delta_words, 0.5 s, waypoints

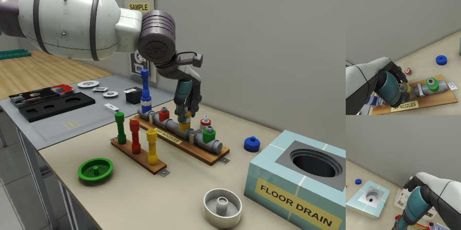R 309 23 226, 0 100 0, 77 0 64, 119, tips 21 -14 152, 30 130 154, 6 130 155. L 37 283 599, -2 100 0, -50 -1 -87, 27, tips 23 -33 153, 34 -80 154, 9 -81 155. Base. Camera 379, 0 43 90, 100 0 0

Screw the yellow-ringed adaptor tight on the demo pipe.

R right 1 L tipnear 1 cw 41 tipright 1 close 14t501474492i498512497m499515494 B500499500
